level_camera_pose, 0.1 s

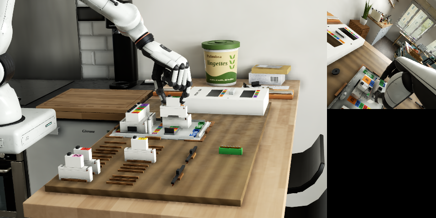R 16 413 1730, 0 100 -1, 97 0 -25, 23, tips 22 36 176, 22 96 178, 9 64 89, -14 61 79, -31 59 72. Base. Camera 544, -1 25 97, 100 4 0
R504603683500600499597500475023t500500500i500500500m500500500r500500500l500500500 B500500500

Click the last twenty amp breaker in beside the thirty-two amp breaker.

R504606683501600501597499475007t502521494i503478494m500499501l501500500
